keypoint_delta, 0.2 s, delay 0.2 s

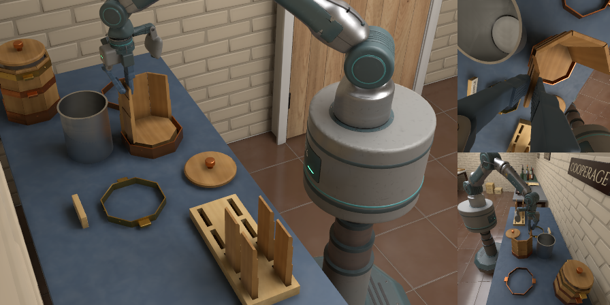R -297 1019 1540, 1 100 -1, 88 0 48, 8. Base. Camera 1247, 0 63 77, 100 1 0

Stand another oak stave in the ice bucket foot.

R487503514506499504493499496 B500500500
